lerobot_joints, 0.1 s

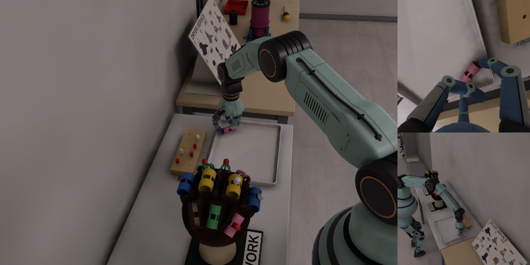R joints 52 68 60 6 49 -1, 384 -521 -8, 0 0 -100, 58 -81 1, 58, tips 0 29 102, 35 21 147, -36 21 147. Torso joints 307. Base. Camera 223 491 867, 21 -73 -65, -97 -23 -5
{"j1.pos": 52.0, "j2.pos": 67.9, "j3.pos": 59.6, "j4.pos": 5.7, "j5.pos": 49.0, "j6.pos": -1.2, "grip.pos": 41, "thumb_x.pos": 0.0, "thumb_y.pos": 28.7, "thumb_z.pos": 101.9, "index_x.pos": 35.4, "index_y.pos": 21.1, "index_z.pos": 146.8, "middle_x.pos": -36.0, "middle_y.pos": 20.5, "middle_z.pos": 146.7, "t1.pos": 307.4, "forward.pos": 0.0, "left.pos": 0.0, "turn_left.pos": 0.0}

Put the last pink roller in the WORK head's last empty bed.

{"j1.pos": 52.0, "j2.pos": 67.9, "j3.pos": 59.6, "j4.pos": 5.7, "j5.pos": 48.9, "j6.pos": -1.2, "grip.pos": 38, "thumb_x.pos": 0.0, "thumb_y.pos": 28.7, "thumb_z.pos": 101.9, "index_x.pos": 31.4, "index_y.pos": 18.1, "index_z.pos": 146.8, "middle_x.pos": -32.0, "middle_y.pos": 18.5, "middle_z.pos": 146.7, "t1.pos": 307.4, "forward.pos": 0.0, "left.pos": -0.1, "turn_left.pos": 0.0}
